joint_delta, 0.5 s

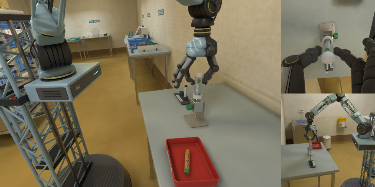R joints 42 43 59 105 -43 58 -150, 698 -1 212, 0 0 -100, -100 -10 0, 25, tips 0 -26 175, 30 95 177, 0 22 178, -30 94 177. Torso joints 567. Camera 564 -643 462, -16 89 -43, 99 14 -8

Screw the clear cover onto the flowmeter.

R513523526501469515367485t500521492i500500500m500470486r500500500
